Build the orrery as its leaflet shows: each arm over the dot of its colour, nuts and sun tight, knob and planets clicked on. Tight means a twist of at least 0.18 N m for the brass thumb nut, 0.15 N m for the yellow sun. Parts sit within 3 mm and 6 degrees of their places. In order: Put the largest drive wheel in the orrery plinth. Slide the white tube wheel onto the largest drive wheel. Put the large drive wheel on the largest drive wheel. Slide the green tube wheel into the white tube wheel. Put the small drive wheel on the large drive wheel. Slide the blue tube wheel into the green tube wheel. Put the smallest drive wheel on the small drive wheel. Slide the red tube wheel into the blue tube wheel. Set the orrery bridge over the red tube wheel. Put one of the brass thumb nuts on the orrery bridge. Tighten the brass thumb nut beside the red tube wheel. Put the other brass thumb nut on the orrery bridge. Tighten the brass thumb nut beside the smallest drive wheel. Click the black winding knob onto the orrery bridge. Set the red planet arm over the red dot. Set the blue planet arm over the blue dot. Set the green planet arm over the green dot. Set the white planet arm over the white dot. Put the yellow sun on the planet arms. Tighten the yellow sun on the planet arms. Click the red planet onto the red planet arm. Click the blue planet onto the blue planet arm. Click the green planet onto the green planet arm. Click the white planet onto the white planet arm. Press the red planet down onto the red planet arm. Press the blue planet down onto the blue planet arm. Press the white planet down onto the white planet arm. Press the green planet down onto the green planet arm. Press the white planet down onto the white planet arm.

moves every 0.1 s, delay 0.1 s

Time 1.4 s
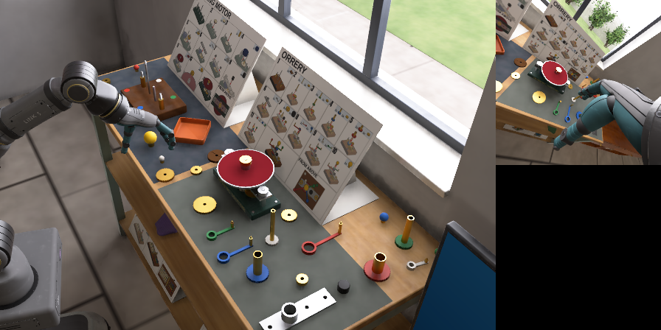C542 R447695478500600500598500521080t513490603i518589604m503590605e359694464

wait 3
Re496495499
hold
R501501499e492488499
R501501499e491486499
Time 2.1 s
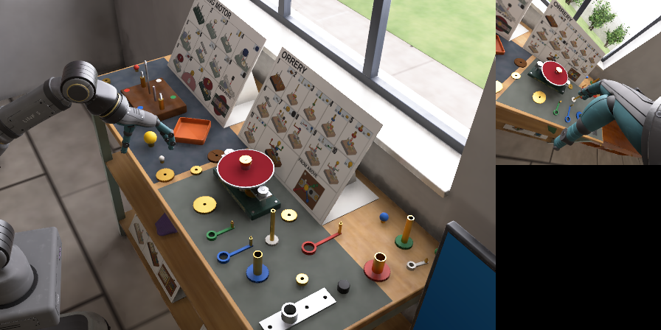C542 R447695478500600500598500521080t513490603i518589604m503590605e358693464

Re489483498
Re488481498
Re488480498
Re488478498
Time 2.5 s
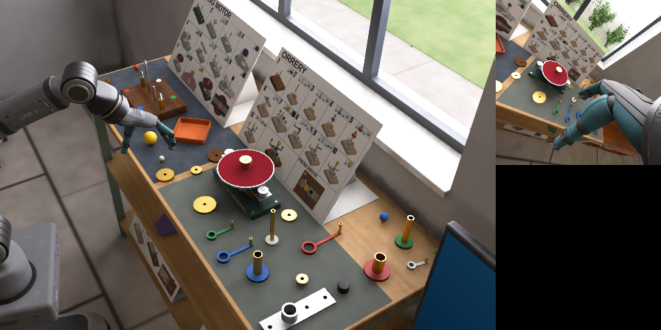C542 R447695478500600500598500521080t513490603i518589604m503590605e355689463

Re488477498
Re488475498
Re488473498
Re489472498
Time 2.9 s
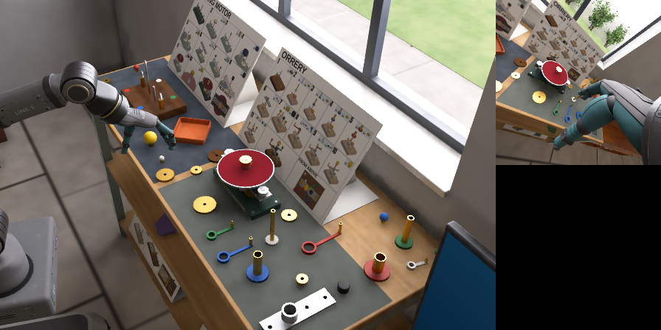C542 R447695478500600500598500521080t513490603i518589604m503590605e351681463

Re490472498
Re491472498
Re491472498
Re492472498
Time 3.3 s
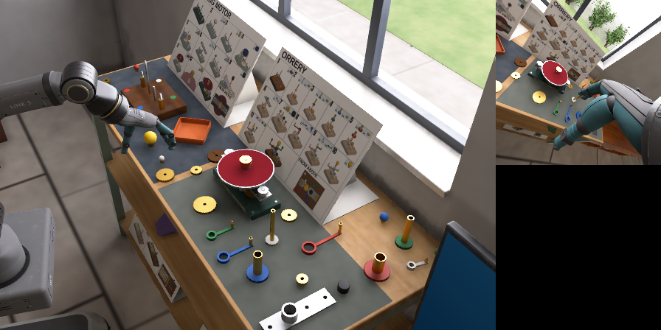C542 R447695478500600500598500522080t513490603i518589604m503590605e348672462

Re493472499
Re494472499
Re495472499
Re496472499
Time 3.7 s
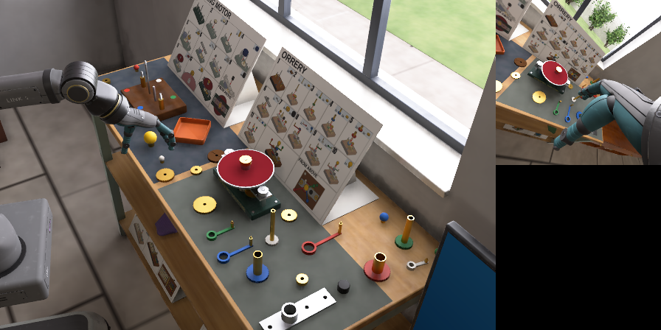C542 R447695478500600500598500521080t513490603i518589604m503590605e346664462

Re497472499
Re497472499
Re498472500
Re499472500
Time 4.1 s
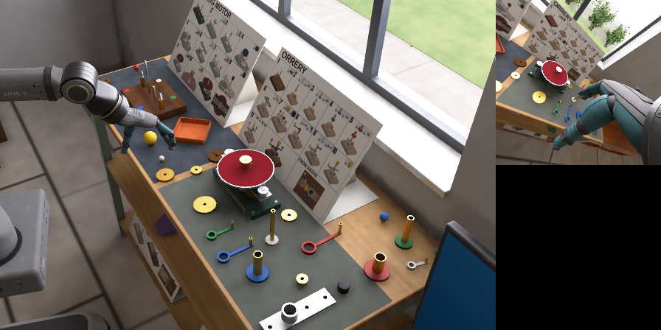C542 R447695478500600500598500521080t513490603i518589604m503590605e345655461

Re500472500
Re501472500
Re501472500
Re502472500
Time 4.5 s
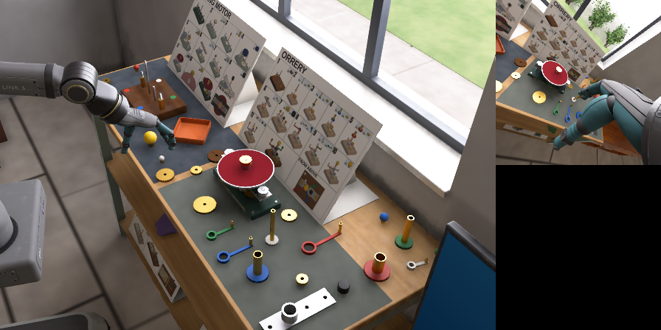C542 R447695478500600500598500521080t513490603i518589604m503590605e344646461

Re502475500
Re502479500
Re502483501
R500499500e502486501
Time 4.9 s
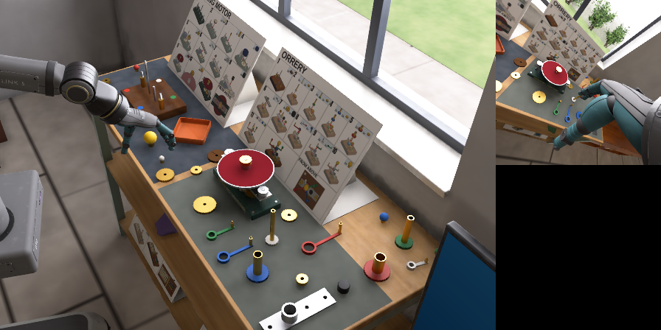C542 R447696478500600500598500521080t513490603i518589604m503590605e345637461

Re502488501
hold
Re501493500
hold
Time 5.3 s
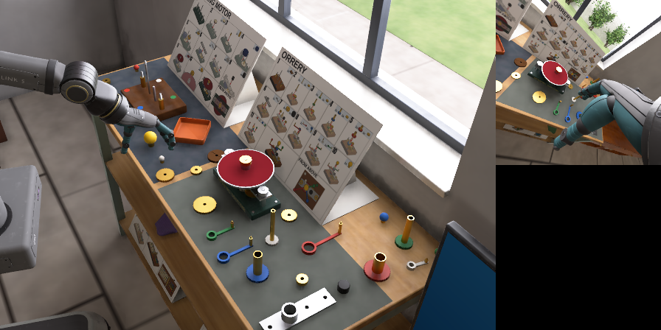C542 R447695478500600500598500521080t513490603i518589604m503590605e346633462

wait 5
Ri501500500m501500500
Ri502500500
Rm502500500
hold
hold
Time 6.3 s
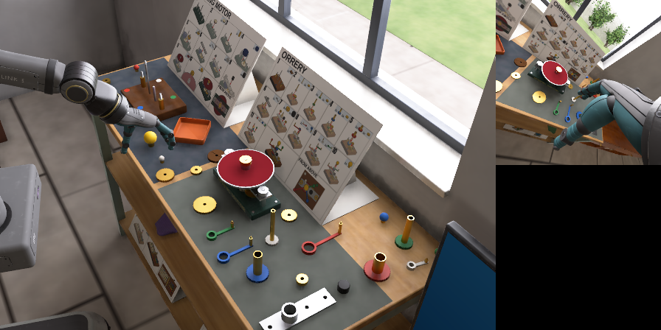C542 R447695478500600500598500521080t513490603i520589604m505590605e346632462

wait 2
B501500502
B506502511
B515505527
B525508545
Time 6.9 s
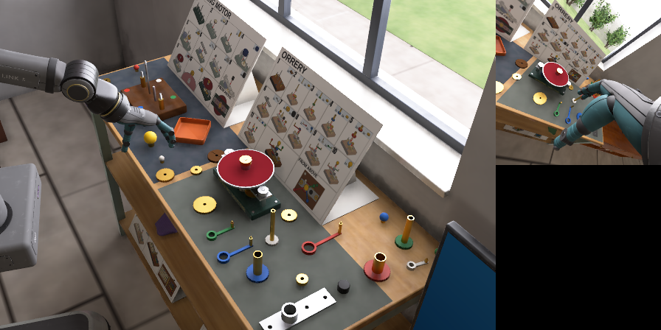C542 R448695481500600500597500523080t513490603i520589604m506590605e346632462

B532511559
B536513568
B537514569
B535512565
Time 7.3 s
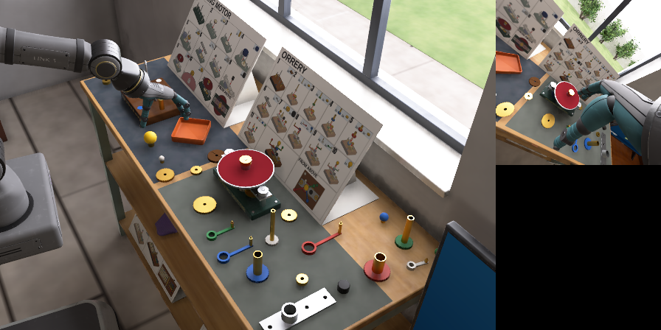C542 R454695507500600500592500539080t513490603i520589604m506590605e356632471

B529510554
B520506538
B510503518
hold
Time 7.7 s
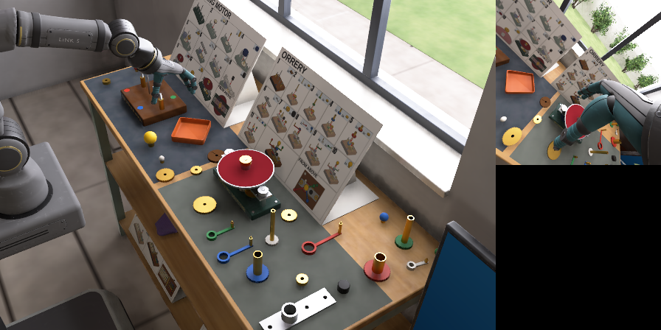C542 R456695529500600500586500551080t513490603i520589604m506590605e365632481

hold
hold
hold
R503501497500503500500t500502501i500497501m500498500
R505503493500507500500t500503501i500496501
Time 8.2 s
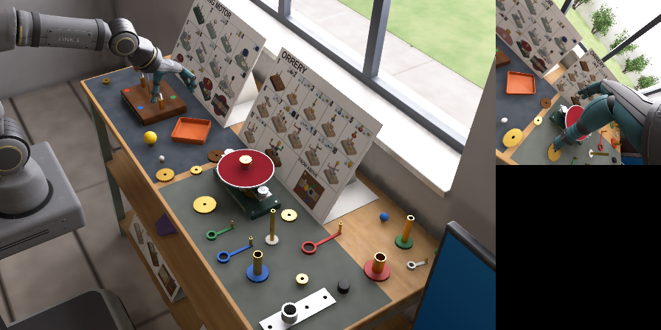C542 R456695529500600500586500551080t513490603i520589604m506590605e365632482

R509508486500512500500t500512503i500492502m500494501
R512513482500517500500t500503501i500498501m500499500
R514518478500520500500t500499500i500502500m500499500
R515521476500522500500
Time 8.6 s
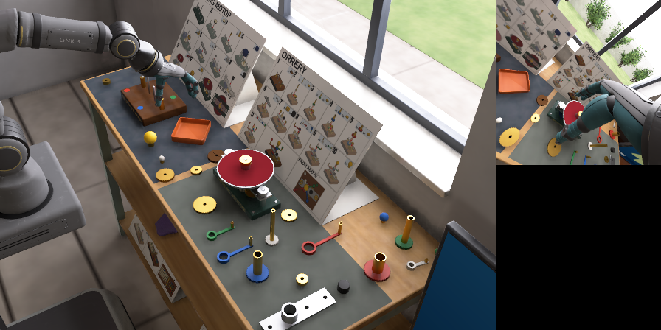C542 R458697526500600500591500542075t513497605i520583606m505586606e366632482

R515525475500523500500
R515528475500523500500
R515531475500524500500
R516533475500523500500
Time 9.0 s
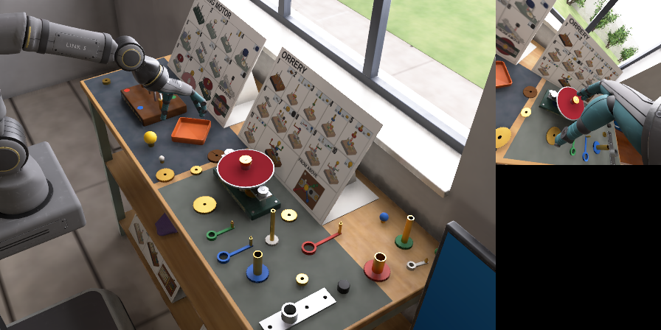C542 R463705518500600500598500518080t513493604i520586605m506586606e368632484

R516538475500523500500
R516543475500523500500
R515549476500523500500
R515555476500523500500
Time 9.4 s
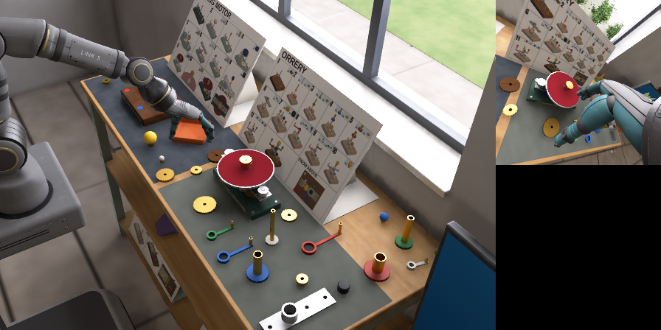C542 R468716510500600500600500493080t513493604i520586605m506586606e376633486

R513560479499520499500
R512563482499517499500
R509563486500513499500
R506560490500510499500
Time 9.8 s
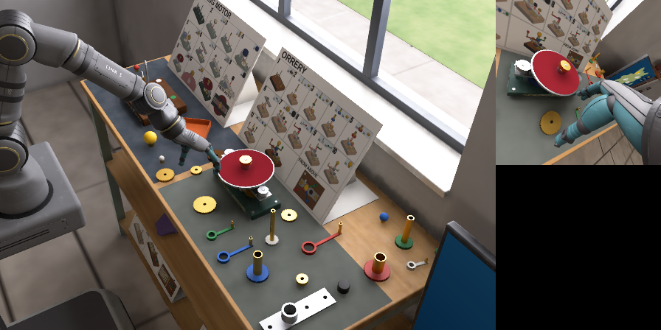C542 R472732504499600500596501472080t513493604i520586605m506586606e389637492

R503551494
R502539497500503500500
R501524498
hold
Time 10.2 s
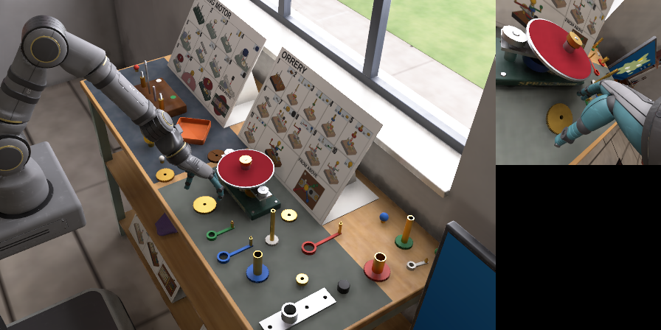C542 R473752500500600500593500462080t513493604i520586605m505586606e399644501

hold
hold
hold
hold
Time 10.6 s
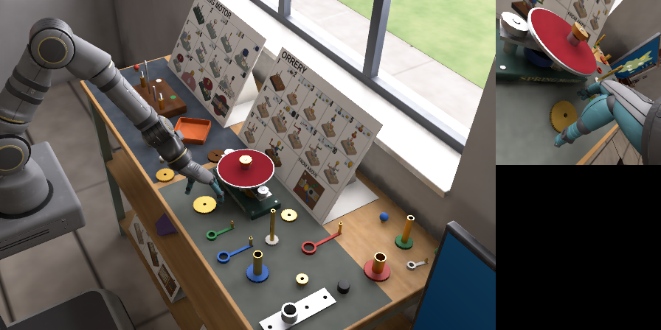C542 R474755500500600500592500462080t513493604i520586605m505586606e401646502

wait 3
R500507501
R500513501
R500513501
hold
hold
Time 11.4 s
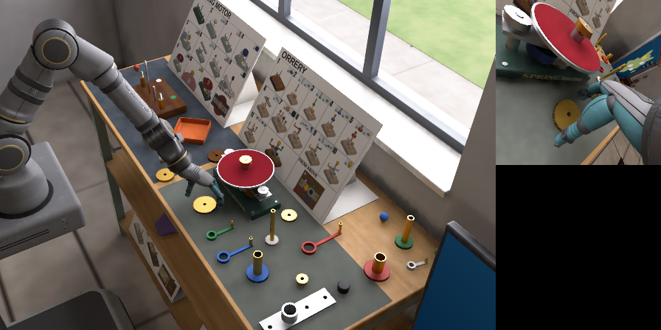C542 R473758500500600500592500462080t513493604i520586605m505586606e402648504

R500501500
hold
hold
hold
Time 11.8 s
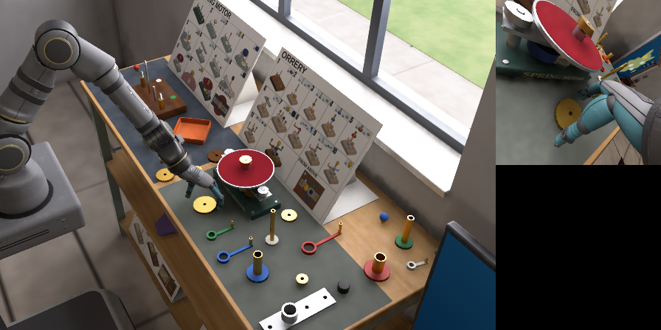C542 R473759501500600500592500462080t513493604i520586605m505586606e403648505

R500501500
R501503500
R501505500
R501507500
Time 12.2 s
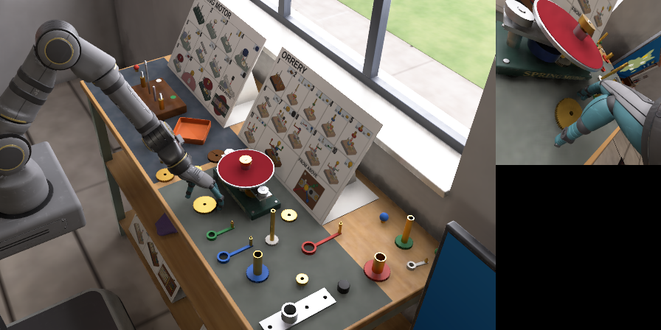C542 R473760501500600500592500462080t513493604i520586605m505586606e403648505

R500507500
R500508500
R500508500
R500508500
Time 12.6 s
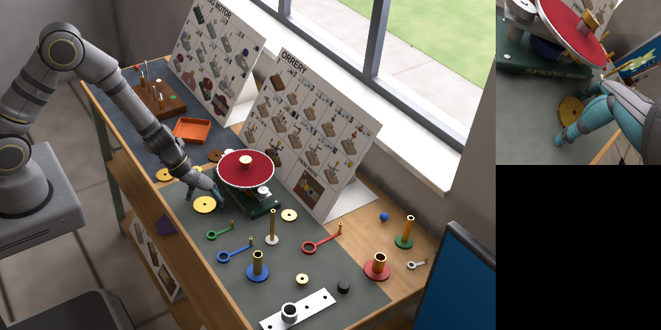C542 R474762501500600500592500462080t513493604i520586605m505586605e404650506

R500499500
R500499500
hold
hold
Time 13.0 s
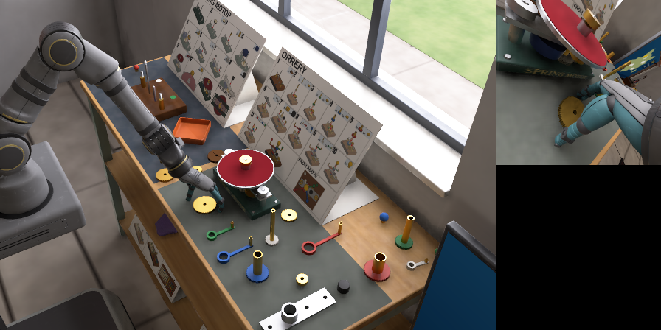C542 R474762501500600500592500462080t513493604i520586605m505586605e404650506

hold
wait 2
R499499499
R499500499
Rt500503500i500499500m500498500
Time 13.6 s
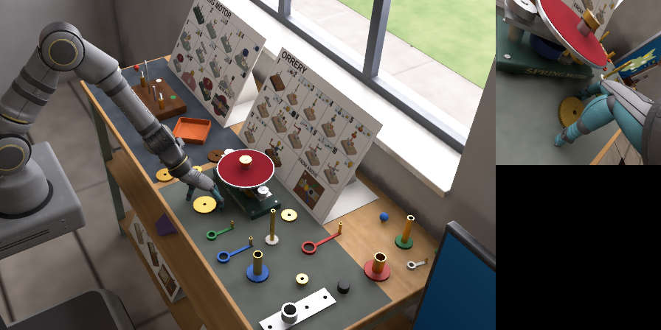C542 R473762501500600500592500462080t513493604i520586605m505586605e404650506

Rt500506500i500497500m500496500
Ri500498500m500495500
Rt500505500i500500499m500495500
Rt500505500i501502499m500495500
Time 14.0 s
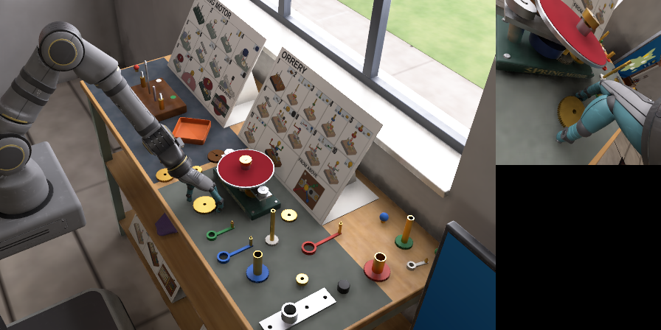C542 R473762501500600500592500462072t513497605i519581607m505584605e404650506

Rt500505500i501503498m500495500
Rt500505500i501508498m500495500
Rt500505500m500495500
Rt500505500i500506498m500495500
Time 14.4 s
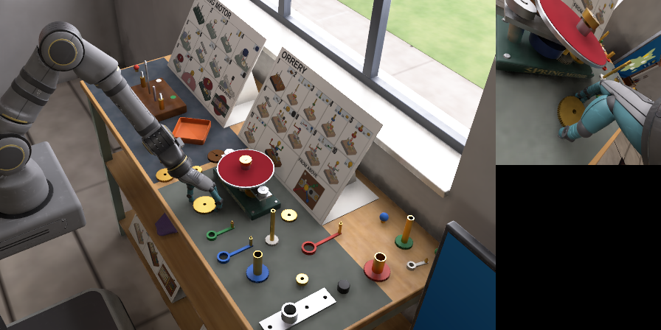C542 R473762501500600500592500462063t513504604i520581607m505577605e404650506

Rt500505500m500495500
Rt500504500m501500500
Rt500502500i500498501m500499500
Rt500507500i500495502m500496500
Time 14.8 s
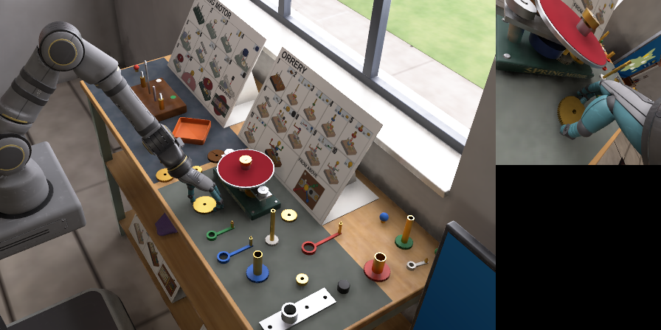C542 R473762500500600500592500462060t513508604i520587605m505575605e404650506

Rt500512499i500493502m500493499
Rt501513499i500494501m500492499
Ri500496501m500491499
Rt500512499i500497500m500490499
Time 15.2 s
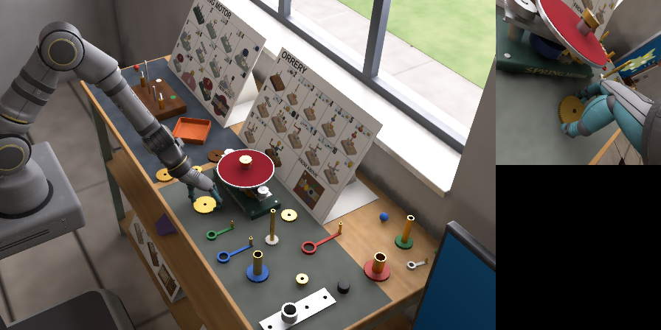C542 R473762501500600500592500462055t513510605i520580607m505575605e404650506

hold
Ri500499500m500489499
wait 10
R500490500
R498479501
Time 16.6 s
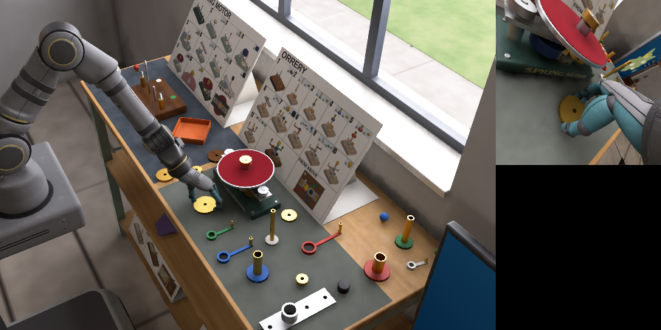C542 R473762501500600500592500462053t513510605i520578607m505575605e404650506

R494462504500499500500
R488450508500498500500
R478443515500495500500
R469444522500493500500
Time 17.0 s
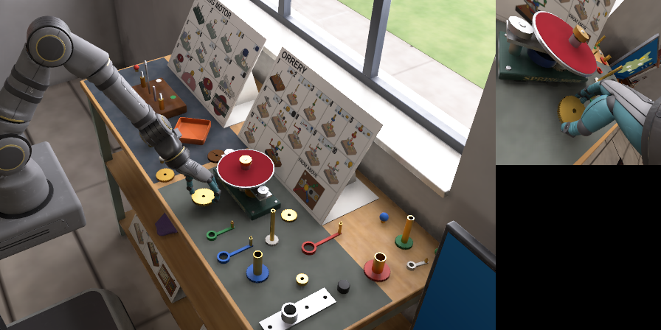C542 R472753502500600500593500462053t513511605i520578607m505575605e398644502

R461450530500490500500
R456458536500488501500
R454466542500486501500
R453472546500486501500t498511499i500499500m500490499
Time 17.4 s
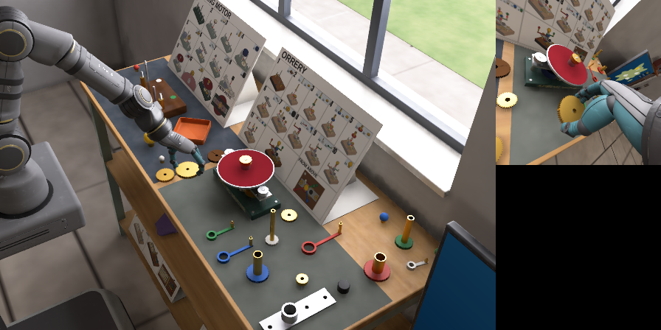C542 R461736510501600500596499471053t513511605i520578607m505575605e382635493

R453478551500485501500
R455483554500484500500
R457488557500484500500
R461492560500483500500
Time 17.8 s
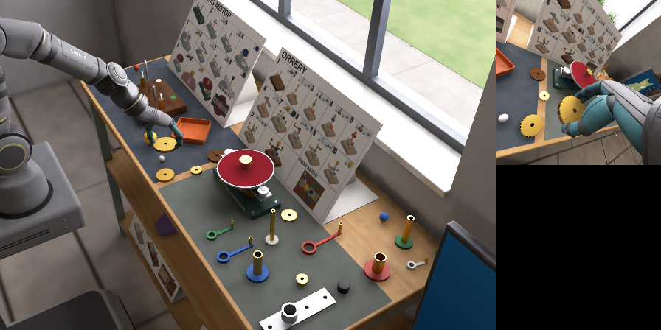C542 R446728525500600500599500487053t512511605i520577607m506575605e371633487

R464495563500483501500
R468498565500483501500
R473500566500483501500t501511499i500499500m500489499
R477502568500483500500
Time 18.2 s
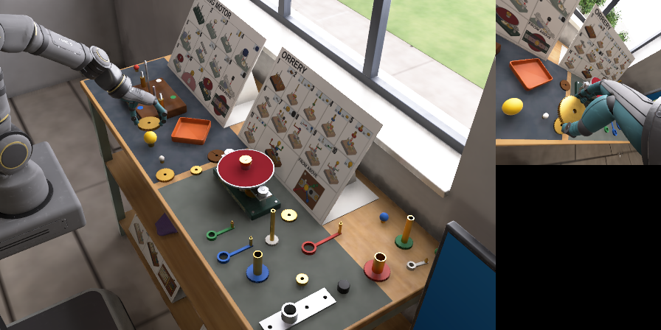C542 R434726545500600500600500505053t512511605i520577607m506575606e371633489

R482505569501483500500
R486507570501483500500
R491509571501484501500
R494510571501484501500
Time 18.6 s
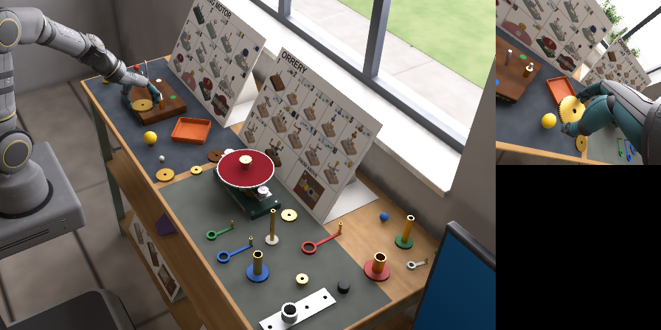C542 R427727567500600500597500524053t513511605i520577607m506575606e376635499

R499512571501485500500
R502513570501485500500
R506515568501485500500
R508517564501486500500
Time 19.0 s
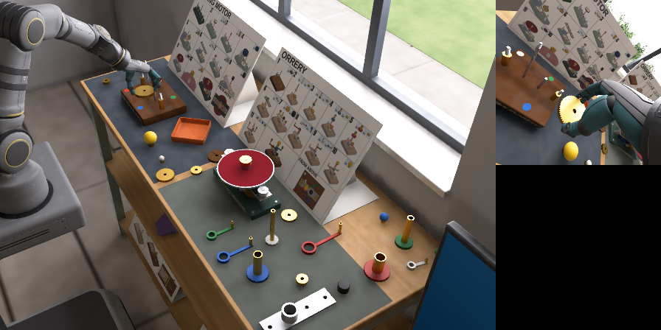C542 R426731589500600499592501540053t513511605i520577607m506575606e383642513

R509518552501489500500
R508517538501492499500
R506511521
R504505510
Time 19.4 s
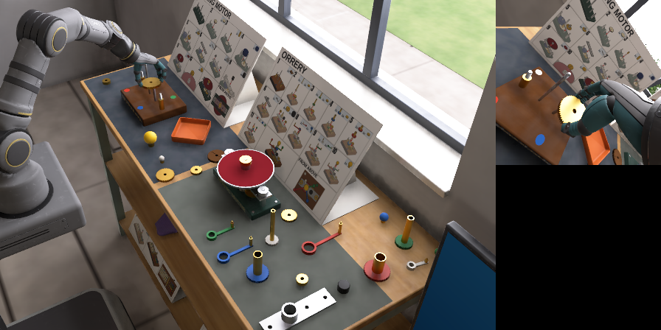C542 R428737608499600499586501551053t513511605i520577607m506575606e389653525

hold
hold
R501499499
hold
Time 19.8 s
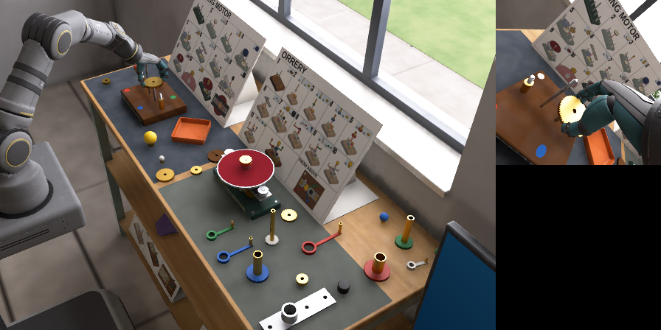C542 R428738611500600500585500553053t513511605i520577607m506575606e390655527

hold
hold
hold
hold
hold
R501498498
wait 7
R500500499
R500502499
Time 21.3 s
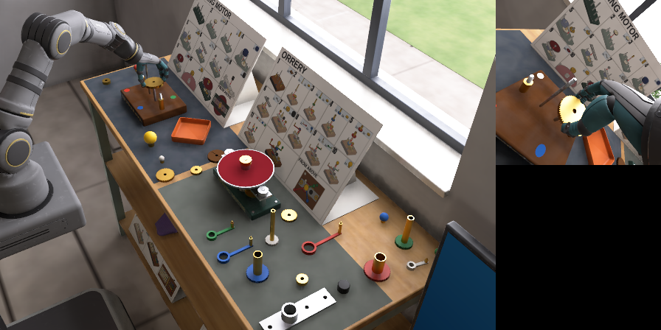C542 R429738610500600500585500553053t513511605i520577607m506575606e390655526

R500505499
R501506499
R501507499
R501507499
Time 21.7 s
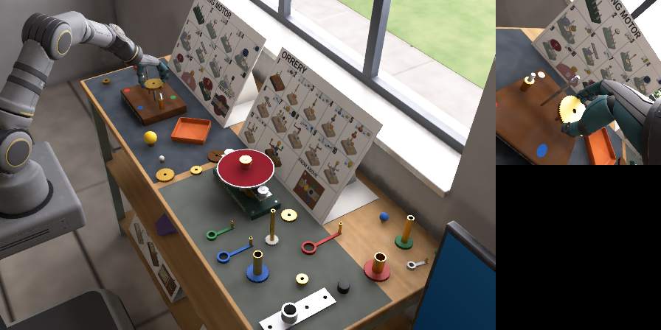C542 R429740610500600500585500553053t513511605i520577607m506575606e390655527

R500506499
R500498499
hold
hold
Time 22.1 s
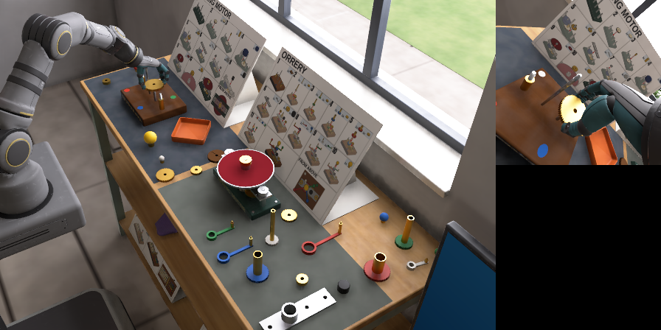C542 R429741610500600500585500553053t513511605i520577607m506575606e390656527

hold
hold
hold
R501496499
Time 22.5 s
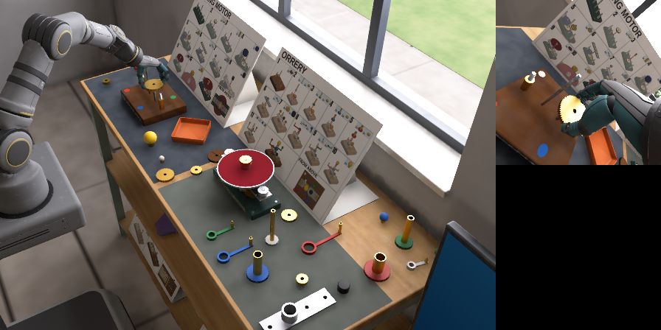C542 R429741610500600500585500553053t513511605i520577607m506575606e390656527

R501493499
hold
R500495499
R500497499
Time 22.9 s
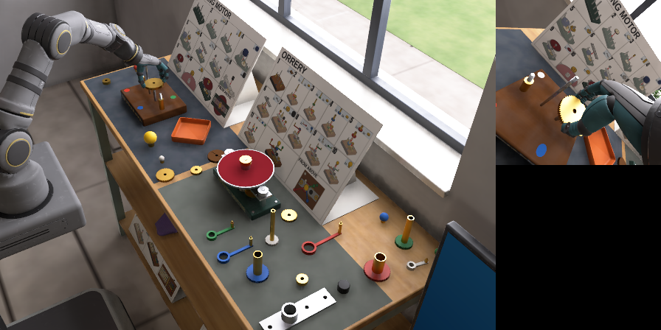C542 R429739610500600500585500553053t513511605i520577607m506575606e390655527

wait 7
R500500499
R500502499
R500505499
R500506499
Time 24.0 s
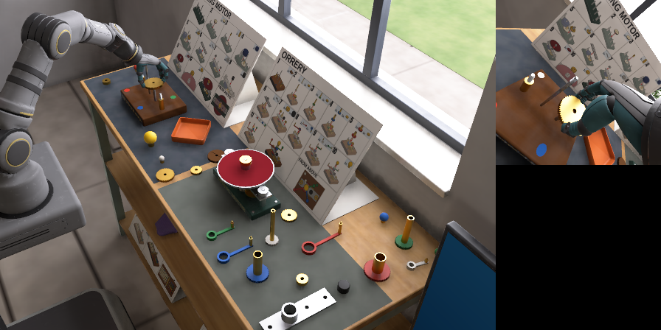C542 R428739610500600500585500553053t513511605i520577607m506575606e390655527

R500507499
R500507499
R500507499
R500506499
